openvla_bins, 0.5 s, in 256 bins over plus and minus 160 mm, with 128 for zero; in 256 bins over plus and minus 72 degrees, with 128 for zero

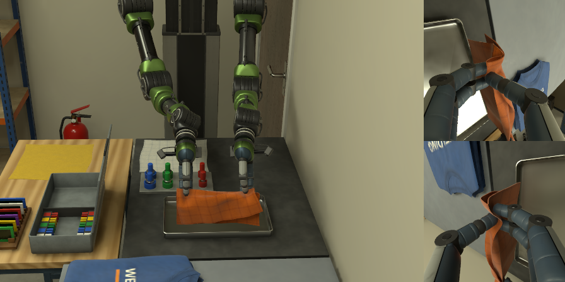R -75 149 1646, 1 99 -15, -6 15 99, 0, tips 0 -4 140, 12 7 145, -12 8 145. L 98 145 1655, 2 99 -15, -22 -14 -97, 0, tips 0 -3 139, 12 -14 145, -12 -14 146. Base. Camera 1868, 2 -89 -46

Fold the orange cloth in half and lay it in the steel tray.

128 127 127 128 128 128 0 128 128 128 128 128 128 128 128 128 126 127 127 128 128 128 0 128 128 128 128 128 128 128 128 128 128 128 128
